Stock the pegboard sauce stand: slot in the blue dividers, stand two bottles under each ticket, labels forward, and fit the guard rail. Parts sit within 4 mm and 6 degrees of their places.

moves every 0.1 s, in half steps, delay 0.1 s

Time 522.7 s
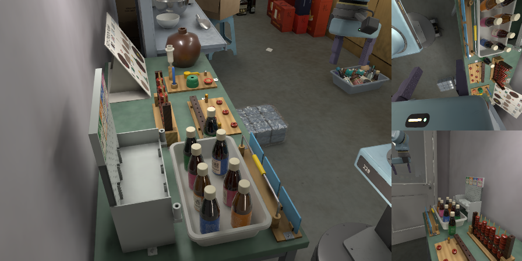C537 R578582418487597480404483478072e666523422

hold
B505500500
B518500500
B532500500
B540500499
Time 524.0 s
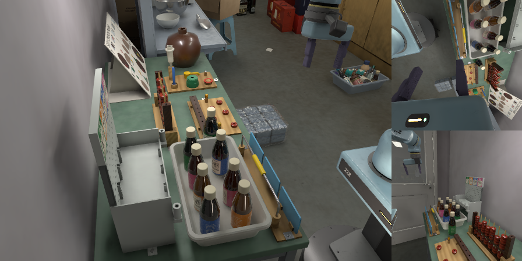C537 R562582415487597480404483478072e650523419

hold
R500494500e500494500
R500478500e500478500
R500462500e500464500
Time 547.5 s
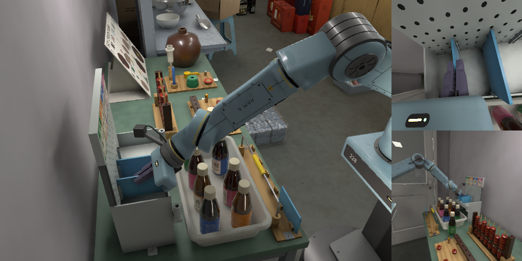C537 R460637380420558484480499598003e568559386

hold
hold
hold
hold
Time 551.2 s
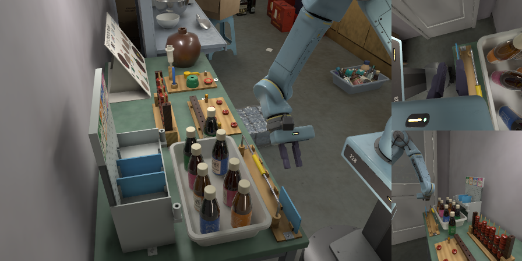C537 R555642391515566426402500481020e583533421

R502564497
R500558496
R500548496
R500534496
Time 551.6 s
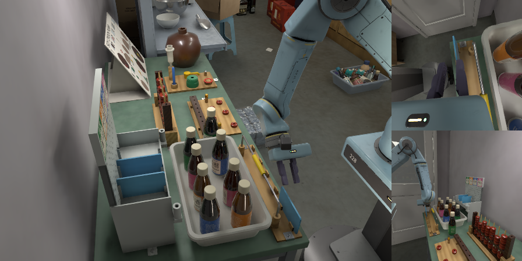C537 R556655390515565426402500480020e573543422

R501522498
R500510500
hold
hold
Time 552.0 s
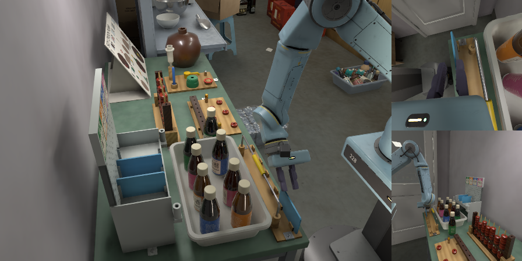C537 R556660390515565426402500480020e569547422

R502506497
R503514490
R507524481
R508530475
R506530474503498499500
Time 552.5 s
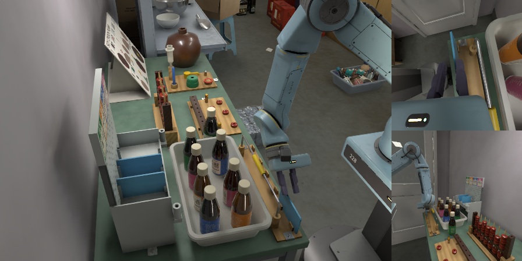C537 R557663387515566426402500480020e568549421

R506526478
R506516482500500500500
R503508490
hold
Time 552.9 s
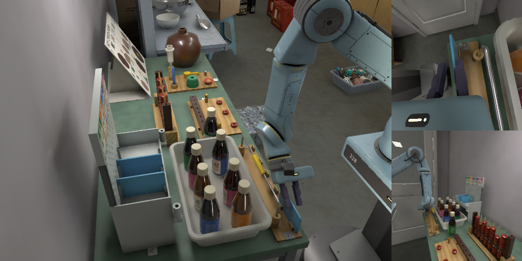C537 R558668383516566427402501479020e564553418

R500502500
hold
R500500500
R500500500500500500480
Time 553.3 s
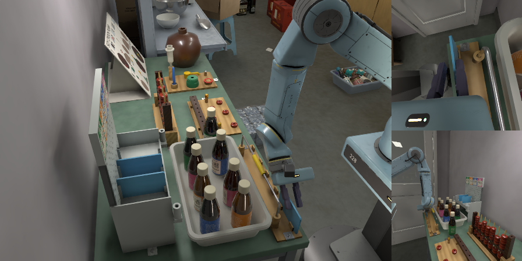C537 R558669382516566427402500480020e564554418

hold
R500500500
hold
hold
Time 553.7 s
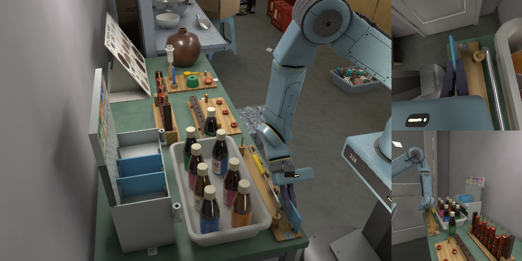C537 R558669382516566427402500480003e564554418

hold
R500498500
R500490500
R502478501
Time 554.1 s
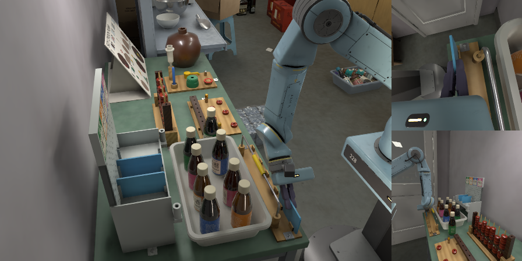C537 R558668382516566427402501480003e564554418

R502456501
R500434500
R498414499500506500500
R498402499500512500500
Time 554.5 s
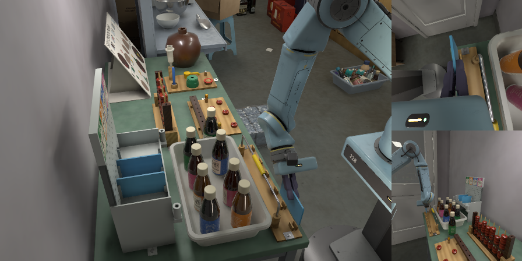C537 R558657382515566427402500480003e570546417

R498398499500518500500
R497402501500524500500
R492406502500532500500
R487410502498536499500
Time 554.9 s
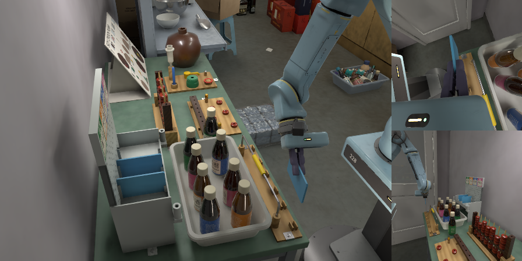C537 R557637382505567426400500494003e589528416

R473426507497538501500
R456446516499538502500
R432466525500538500500
R418484528500536500500
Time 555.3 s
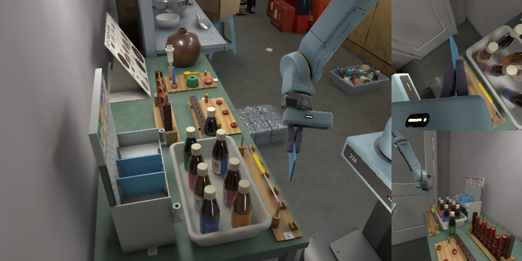C537 R550620385481566427403500525003e605518416

R406494533500538500500
R404498536500538500500
R401500537502538501500
R403500538502538501500
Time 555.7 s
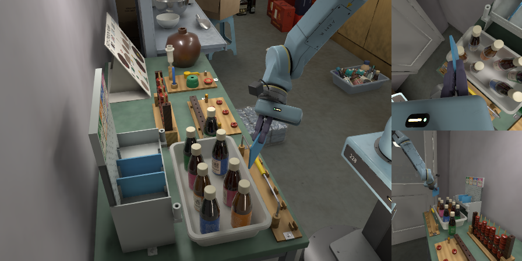C537 R529618392462566436414501552003e601520416

R403500538501538503500
R403500538499538502500
R404500536500538500500
R404500536502538501500
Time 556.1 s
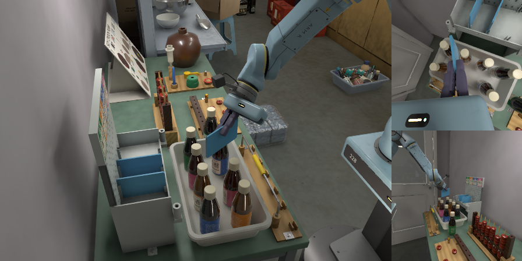C537 R508618400444566449433500574003e594525414

R404500536502538501500
R405500539500538500500
R405500539502538501500
R404502536502536501500
